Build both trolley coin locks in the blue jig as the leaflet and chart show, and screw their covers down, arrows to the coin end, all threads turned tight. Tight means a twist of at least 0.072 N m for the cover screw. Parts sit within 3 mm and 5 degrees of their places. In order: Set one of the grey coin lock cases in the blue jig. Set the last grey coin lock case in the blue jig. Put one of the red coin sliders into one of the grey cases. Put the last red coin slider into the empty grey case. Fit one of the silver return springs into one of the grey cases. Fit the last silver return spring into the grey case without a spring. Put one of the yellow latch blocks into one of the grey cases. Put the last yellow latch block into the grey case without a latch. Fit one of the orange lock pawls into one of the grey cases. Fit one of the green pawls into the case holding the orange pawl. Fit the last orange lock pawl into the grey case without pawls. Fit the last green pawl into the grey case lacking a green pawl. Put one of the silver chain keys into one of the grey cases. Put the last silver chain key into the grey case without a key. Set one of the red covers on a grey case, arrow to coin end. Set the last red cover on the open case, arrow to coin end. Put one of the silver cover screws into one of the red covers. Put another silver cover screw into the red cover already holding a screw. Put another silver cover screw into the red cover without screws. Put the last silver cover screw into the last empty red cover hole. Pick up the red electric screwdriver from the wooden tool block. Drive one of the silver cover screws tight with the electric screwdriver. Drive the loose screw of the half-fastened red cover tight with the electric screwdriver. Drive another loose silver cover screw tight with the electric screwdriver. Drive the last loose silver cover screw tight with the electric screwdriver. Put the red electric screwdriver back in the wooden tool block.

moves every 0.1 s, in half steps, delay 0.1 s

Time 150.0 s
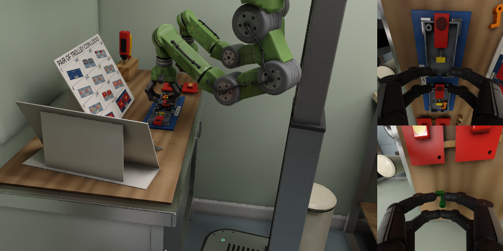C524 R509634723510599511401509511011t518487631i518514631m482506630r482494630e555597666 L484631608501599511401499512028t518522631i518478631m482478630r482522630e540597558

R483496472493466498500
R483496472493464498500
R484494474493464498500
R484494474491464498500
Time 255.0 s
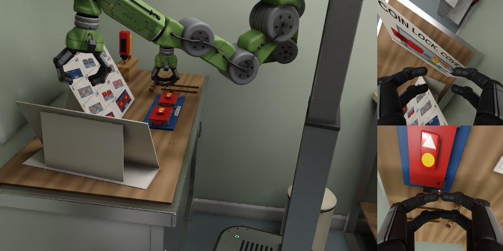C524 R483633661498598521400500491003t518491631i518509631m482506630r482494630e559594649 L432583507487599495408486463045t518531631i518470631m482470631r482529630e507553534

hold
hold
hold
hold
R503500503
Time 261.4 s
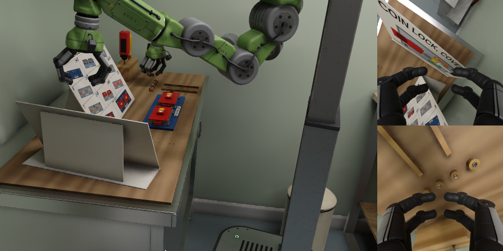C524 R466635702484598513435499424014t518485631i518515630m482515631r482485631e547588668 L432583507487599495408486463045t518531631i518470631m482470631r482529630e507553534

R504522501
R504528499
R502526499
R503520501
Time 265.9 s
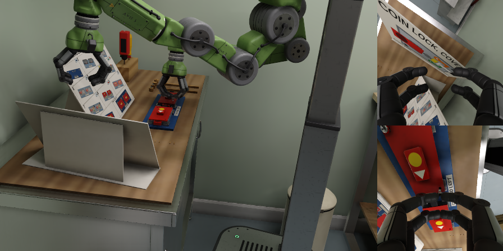C524 R491634622494598481595500470003t518491631i518510631m482506629r482494630e569591646 L432583507487599495408486463045t518531631i518470631m482470631r482529630e507553534

R503500501
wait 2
R504500501
hold
R504502501
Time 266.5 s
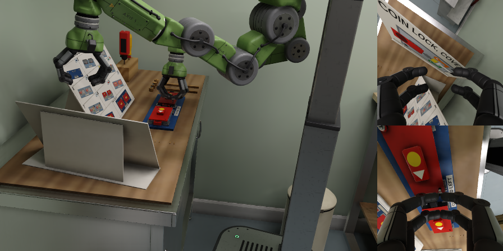C524 R491634622493598480595500469003t518491631i518510631m482506629r482494630e570592646 L432583507487599495408486463045t518531631i518470631m482470631r482529630e507553534

R503502501
R503504501
R503504501
hold
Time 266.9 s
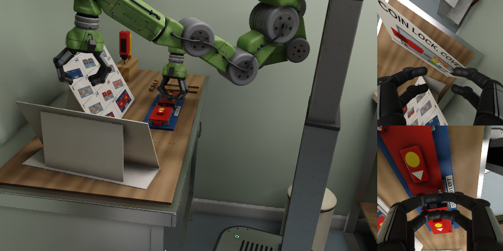C524 R491635622494598480595500469003t518491631i518510631m482506629r482494630e570592646 L432583507487599495408486463045t518531631i518470631m482470631r482529630e507553534

R503502503t500504499i500493496
hold
R503500501
hold
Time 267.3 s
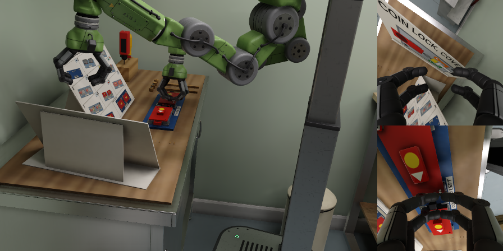C524 R491636622494598480595500469003t518491632i518509631m482506629r482494630e570592646 L432583507487599495408486463045t518531631i518470631m482470631r482529630e507553534

hold
R503502501
R503504501
R503504501
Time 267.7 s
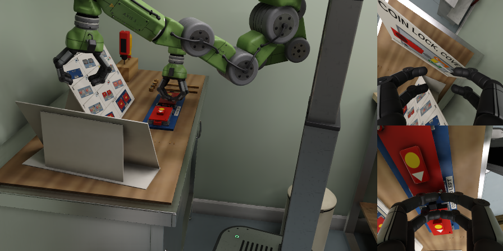C524 R491636622493598480595500470002t518490632i518509630m482506629r482494630e570593646 L432583507487599495408486463045t518531631i518470631m482470631r482529630e507553534

R503506501
hold
R504504501t500505495i500497499
hold
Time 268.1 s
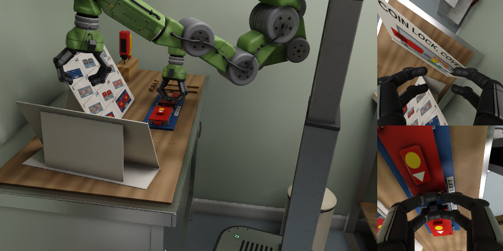C524 R491637622493598480595500470001t518490633i518507628m482506629r482494630e570593646 L432583507487599495408486463045t518531631i518470631m482470631r482529630e507553534

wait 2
Rt500506496i500498501
hold
Rt500503498i500499501m500498499r500502499
Rt500500499i500499500m500499500r500501500
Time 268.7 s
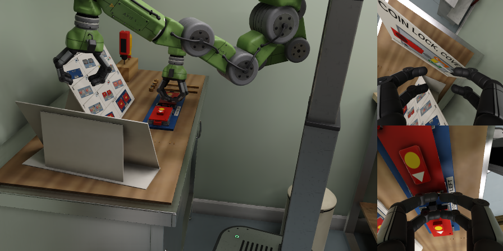C524 R491637622493598481595500470002t518489632i518507628m482506630r482494630e570593646 L432583507487599495408486463045t518531631i518470631m482470631r482529630e507553534

Rt500499500i500501500m500501500r500499500
Rt500498500i500502500m500502500r500498500
Rt500497500i500503500m500502499r500497499
Rt500497500i500504500m500503499
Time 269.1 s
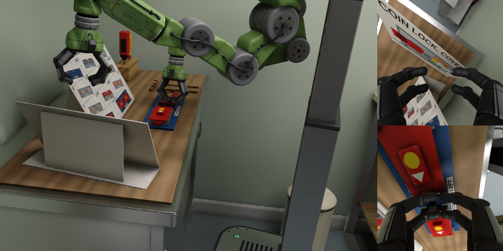C524 R491637622494598481595500470005t518487632i518508628m482508630r482492630e570593646 L432583507487599495408486463045t518531631i518470631m482470631r482529630e507553534

Rt500496499i500505501m500506500r500494500
Rt500499499i500504502m500505501r500495501
Ri500503502m500504501
Ri500502502m500502501r500498501
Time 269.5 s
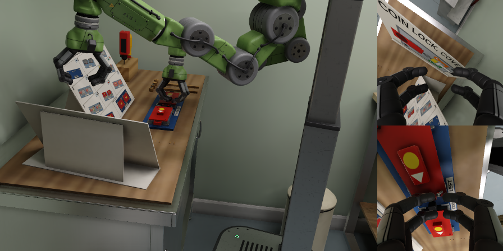C524 R491637622494598480595500469012t518485631i518513630m482513630r482487630e570593646 L432583507487599495408486463045t518531631i518470631m482470631r482529630e507553534

R503496501t500501500
R503490501
R503482501i500501500r500499500
R503474501
R503470501
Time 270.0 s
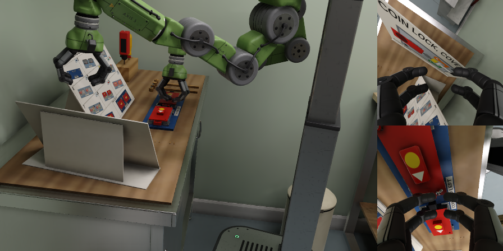C524 R491635622494598480595500469013t518485631i518514631m482514630r482486631e570592646 L432583507487599495408486463045t518531631i518470631m482470631r482529630e507553534

R503470501
R503476501
R503486501
hold
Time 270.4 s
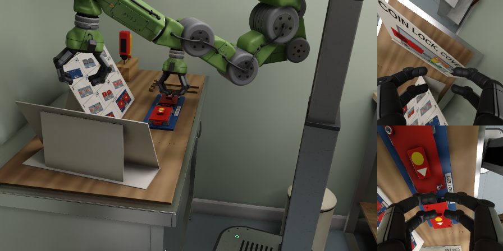C524 R491630622493598480595500469013t518485631i518514631m482514630r482485631e569590646 L432583507487599495408486463045t518531631i518470631m482470631r482529630e507553534

hold
hold
R503500503502490499500t500499499i500502500m500502500r500499500
R503502503504480499500
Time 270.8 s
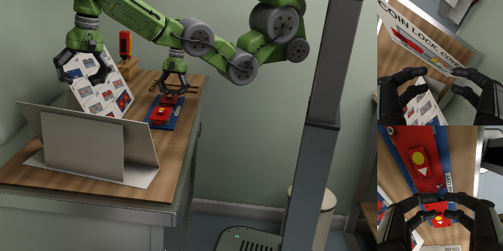C524 R491630622494598481596500472013t518485631i518515631m482514631r482485631e569589646 L432583507487599495408486463045t518531631i518470631m482470631r482529630e507553534

R504502501506468498500t500499500
R508502499506456498500r500499500
R509502501508442497500
R511502502508432497500
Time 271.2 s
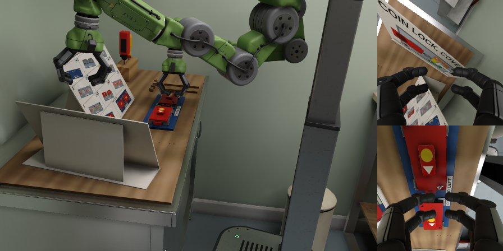C524 R492631623501599484600499501016t518484631i518516631m482516631r482484631e566585645 L432583507487599495408486463045t518531631i518470631m482470631r482529630e507553534

R511500502507428495500
R512500504504426494500
R513500506504426492500
R512500509501424491500
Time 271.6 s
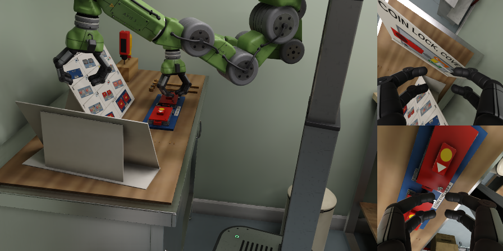C524 R495631623512599491586494550016t518484631i518516631m482516631r482484631e563579643 L432583507487599495408486463045t518531631i518470631m482470631r482529630e507553534

R510498509499426490500
R510498509497428491500
R507498508497436491500
R505498509497446491500
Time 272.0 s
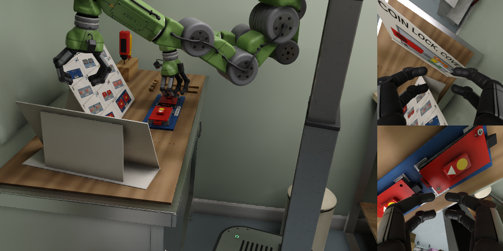C524 R496631625521598498551490586016t518484631i518516631m482516631r482484631e559572642 L432583507487599495408486463045t518531631i518470631m482470631r482529630e507553534

R505498507497460492500
R504498505496472495500
R503500503497486497500
hold
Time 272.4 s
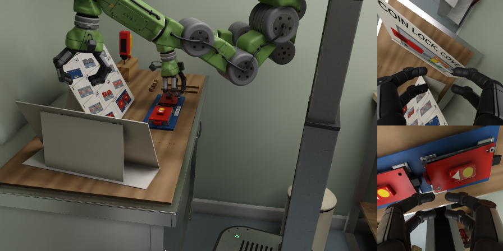C524 R496631626526597501531490594016t518484631i518516631m482516631r482484631e557571641 L432583507487599495408486463045t518531631i518470631m482470631r482529630e507553534

hold
hold
R503508501
R503518501
R503522501
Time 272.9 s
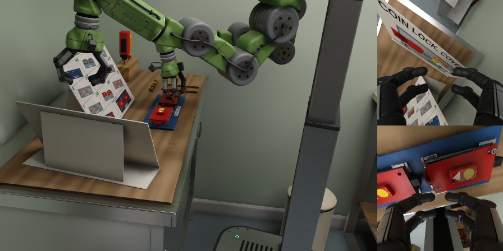C524 R496632626526597501531491595016t518484631i518516631m482516631r482484631e556571641 L432583507487599495408486463045t518531631i518470631m482470631r482529630e507553534

R503518501
R503514501
R503512501
hold
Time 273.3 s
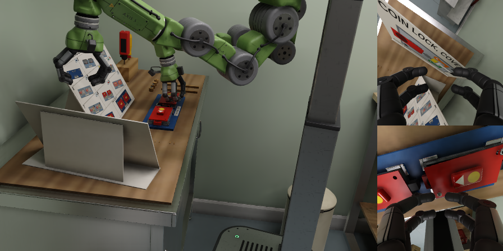C524 R496636626526597501531490595016t518484631i518516631m482516631r482484631e556574641 L432583507487599495408486463045t518531631i518470631m482470631r482529630e507553534

hold
hold
R504500501501500502500t500506500i500495500m500495500r500505500
hold
R504500501i500495500m500495500r500505500
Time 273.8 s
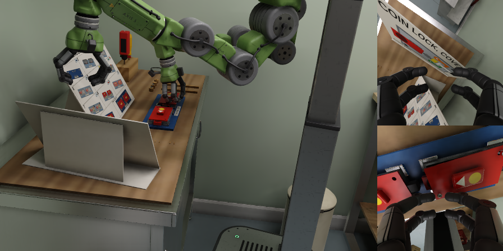C524 R496637626525597502531490595012t518487631i518515631m482514631r482486631e557575641 L432583507487599495408486463045t518531631i518470631m482470631r482529630e507553534

Rt500504500i500495500m500495500r500505500
Ri500495500m500495500r500505500
Rt500503500i500495500m500495500r500505500
Rt500499499i500500499m500495500r500505500
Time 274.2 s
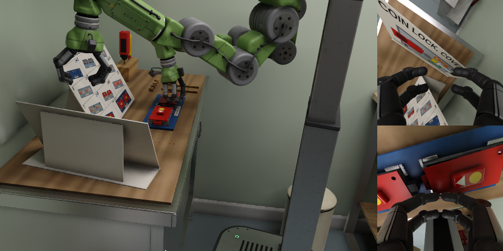C524 R496637626525597502531490595004t518491631i518511631m482509631r482491631e557575641 L432583507487599495408486463045t518531631i518470631m482470631r482529630e507553534

Rt500502498i500496497m500498498r500502498
Rt500504496i500493495m500496496r500504496
Rt500504497
Rm500496497r500505497
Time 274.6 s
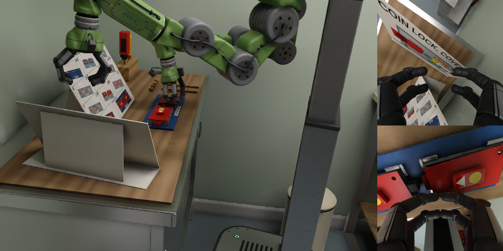C524 R496637626525597502531490595003t518491631i518510631m482506629r482494630e557575641 L432583507487599495408486463045t518531631i518470631m482470631r482529630e507553534

Rm500496498r500504498
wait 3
R503498501
R503492501
R503484501
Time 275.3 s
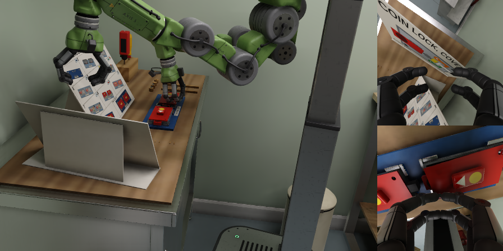C524 R496637626525597502531490595003t518491630i518510631m482506629r482494629e557575641 L432583507487599495408486463045t518531631i518470631m482470631r482529630e507553534

R503480503
R503478508
R497474522501500504500
R493472541501498508500
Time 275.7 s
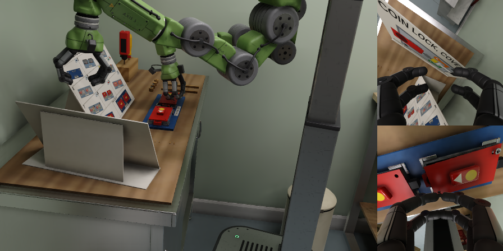C524 R496632627525597502531490595003t518491630i518510631m482506629r482494629e557572642 L432583507487599495408486463045t518531631i518470631m482470631r482529630e507553534

R488478568502498512500
R484486593501496515500
R479494609503496520500
R476500619502494525500
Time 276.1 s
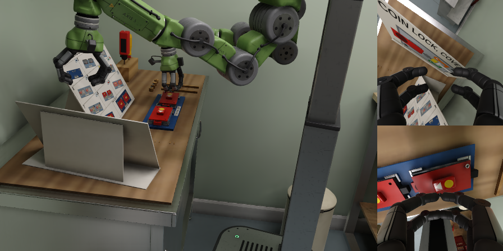C524 R492629642516599502530493595003t518491630i518510631m482506629r482494629e560574648 L432583507487599495408486463045t518531631i518470631m482470631r482529630e507553534

R475502621503494527500
R475504623504494528500
R475504623505494528500
R475504623506494530500
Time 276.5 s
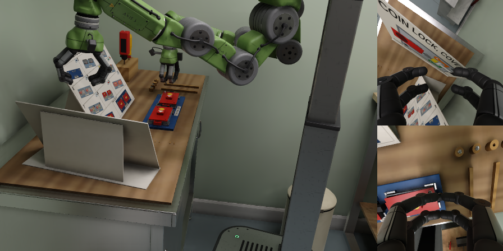C524 R487629663500600504528496596003t518491630i518510631m482506629r482494629e563579653 L432583507487599495408486463045t518531631i518470631m482470631r482529630e507553534

R473504624505494528500
R473504622504494528500
R473508617505496526500
R476516608504496524500
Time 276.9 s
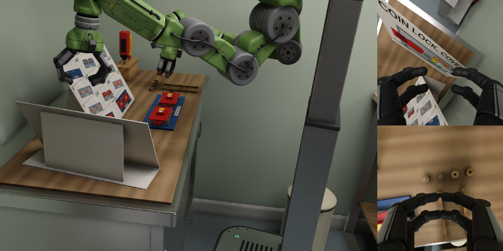C524 R480630688481598506524499597003t518491630i518510631m482506629r482494629e565583661 L432583507487599495408486463045t518531631i518470631m482470631r482529630e507553534

R481528585504498518500
R487538560503498514500
R494538532
R498530511
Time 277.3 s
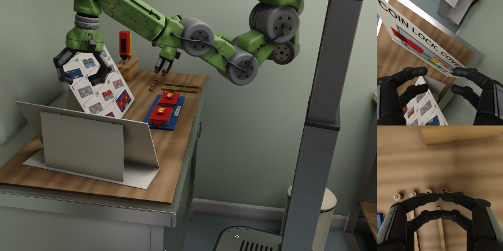C524 R475637707468594507522500598003t518491630i518510631m482506629r482494629e564588668 L432583507487599495408486463045t518531631i518470631m482470631r482529630e507553534

R503518501501500502500
R502506499501500502500
Re494552502
hold
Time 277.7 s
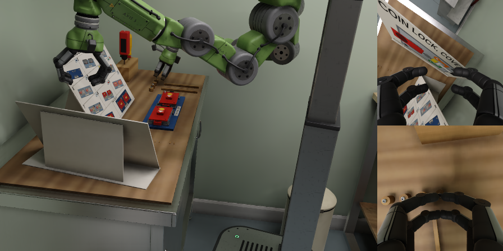C524 R475640708467594508522500598003t518491630i518510631m482506629r482494629e564589668 L432583507487599495408486463045t518531631i518470631m482470631r482529630e507553534

R504500501
R508502499
R512502498
hold
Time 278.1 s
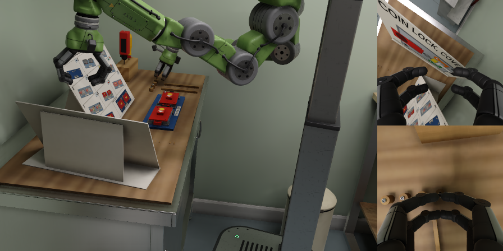C524 R475640708467594508522500598003t518491630i518510631m482506629r482494629e564590667 L432583507487599495408486463045t518531631i518470631m482470631r482529630e507553534

hold
hold
hold
R499500503t500504499i500492496
R495500504
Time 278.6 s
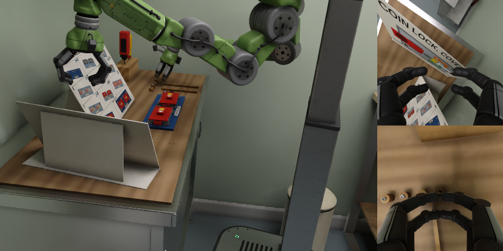C524 R476640707467594508522500598003t518491630i518510631m482506629r482494629e565590667 L432583507487599495408486463045t518531631i518470631m482470631r482529630e507553534

R495500504
R498502501
hold
R503502501
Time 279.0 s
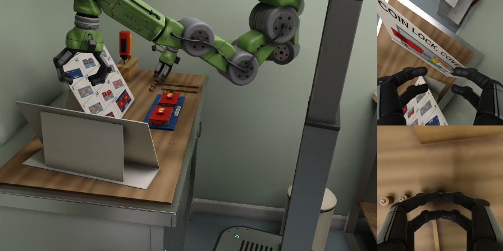C524 R475641708467594508522500598003t518490632i518509630m482506629r482494629e564590668 L432583507487599495408486463045t518531631i518470631m482470631r482529630e507553534

R503502501
R503504501
R503504501t500506496i500495498
R503506501
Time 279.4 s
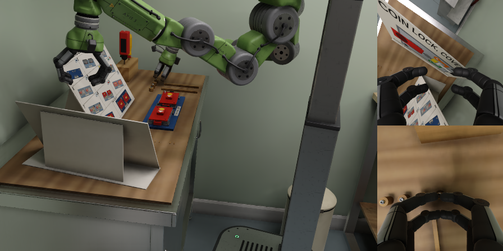C524 R475641708467594508522500598002t518490633i518508629m482506629r482494629e564590668 L432583507487599495408486463045t518531631i518470631m482470631r482529630e507553534

hold
Rt500506495i500497499
hold
hold
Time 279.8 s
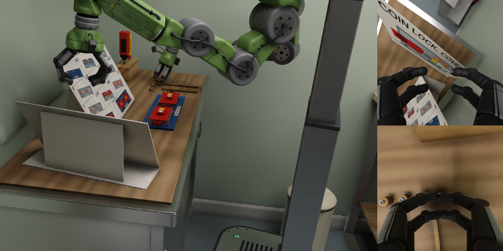C524 R475642707467594508522500598002t518489632i518508629m482506629r482494629e564590668 L432583507487599495408486463045t518531631i518470631m482470631r482529630e507553534

R504500501
R504498501
R504496499
R503496497
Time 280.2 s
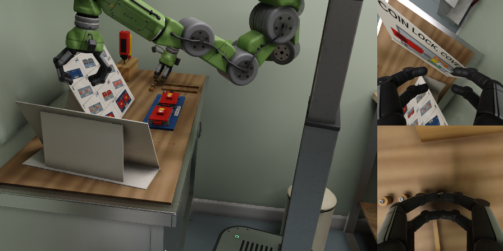C524 R475642707467594508522500598003t518490632i518508629m482506629r482494629e564590667 L432583507487599495408486463045t518531631i518470631m482470631r482529630e507553534

hold
R504498499
hold
hold
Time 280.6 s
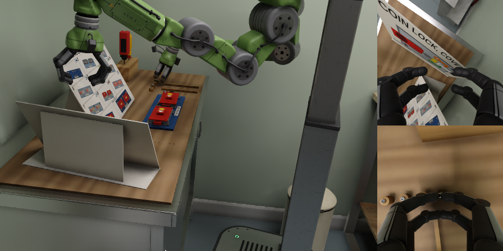C524 R475641707467594508522500598003t518491631i518509631m482506629r482494629e565590667 L432583507487599495408486463045t518531631i518470631m482470631r482529630e507553534

hold
R505500502
hold
hold
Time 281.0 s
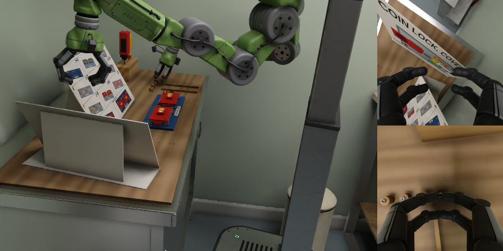C524 R475641707467594508522500598003t518491631i518510631m482506629r482494629e565590667 L432583507487599495408486463045t518531631i518470631m482470631r482529630e507553534

R504500501
R504502501
R503504501
R501504502
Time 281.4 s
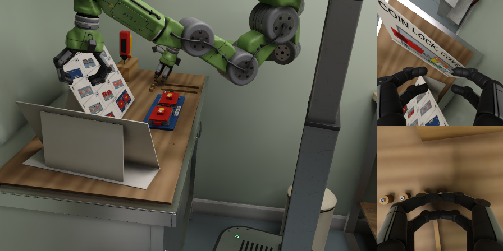C524 R475642707467594508522500598003t518491631i518510631m482506629r482494629e565591667 L432583507487599495408486463045t518531631i518470631m482470631r482529630e507553534

hold
R503500501
hold
hold
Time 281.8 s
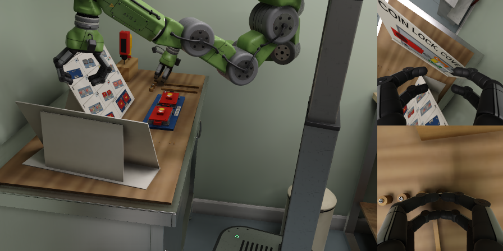C524 R475642707467594508522500598003t518491631i518510631m482506629r482494629e565591667 L432583507487599495408486463045t518531631i518470631m482470631r482529630e507553534

R503500501
R501502502
hold
R501502502
R501500502
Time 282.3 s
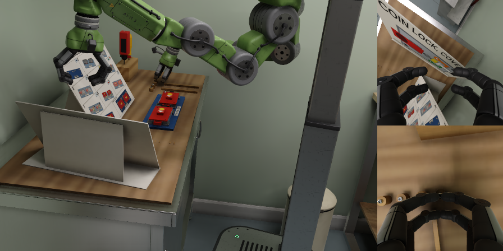C524 R475643707467594508522500598003t518491631i518510631m482506629r482494629e565591667 L432583507487599495408486463045t518531631i518470631m482470631r482529630e507553534

hold
hold
R503498501
hold
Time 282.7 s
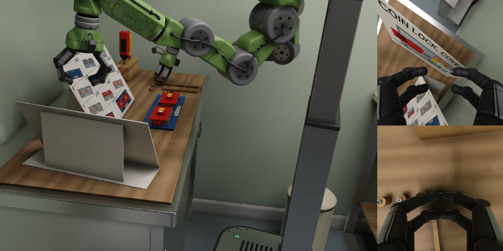C524 R475643707467594508522500598003t518491631i518510631m482506629r482494629e564591667 L432583507487599495408486463045t518531631i518470631m482470631r482529630e507553534

hold
Rt500503498i500497499m500498499r500502499
Rt500500501i500499500m500499500r500501500
Rt500499500i500501500m500501500r500499500
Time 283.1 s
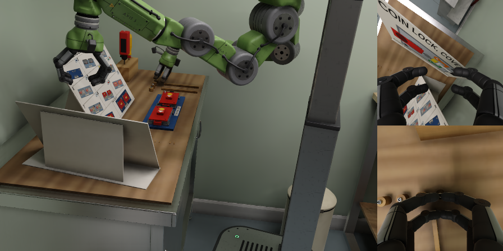C524 R475643708467594508522500598003t518491631i518510631m482506629r482494629e564591667 L432583507487599495408486463045t518531631i518470631m482470631r482529630e507553534

Rt500498500i500502500m500502500r500498500
Rt500497500i500503500m500503500r500497500
Rt500495500i500505500m500507500r500493500
Rm500506501r500494501
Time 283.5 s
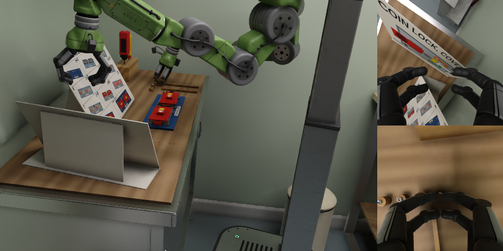C524 R475643708467594508522500598009t518488631i518512631m482510630r482490630e564591667 L432583507487599495408486463045t518531631i518470631m482470631r482529630e507553534

Rm500505501r500495501
hold
hold
R503496501r500499500
R503490501
